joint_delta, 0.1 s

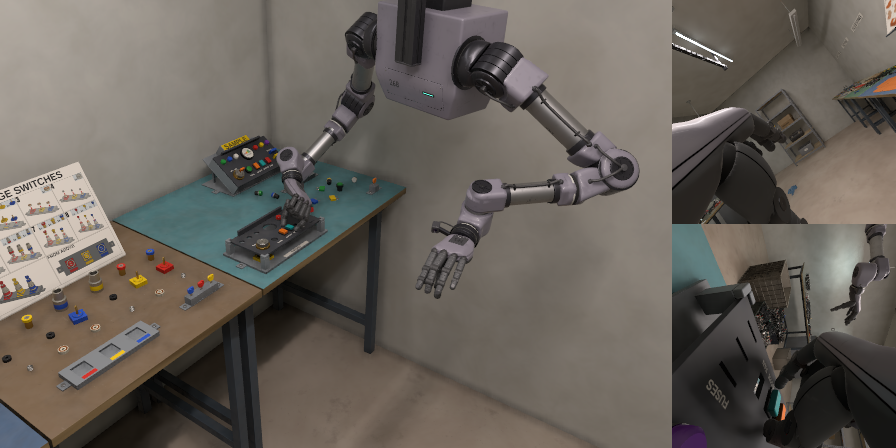R joints -33 32 88 -68 50 13, 287 -274 67, 69 20 -70, -16 98 12, 20, tips 15 22 124, 23 71 126, 5 43 74, -11 40 66, -27 37 59. L joints -38 49 137 141 54 -96, 379 374 228, 60 22 -77, -72 -26 -64, 96, tips 15 12 123, 26 -105 124, 5 -106 125, -16 -106 122, -40 -102 103. Torso joints 604. Base. Camera 1211 1053 981, -56 -67 -49, -77 64 1

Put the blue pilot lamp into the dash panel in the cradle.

R498503504501498503501t500500500i500500500m500500501r500500499l500500500 B500500500
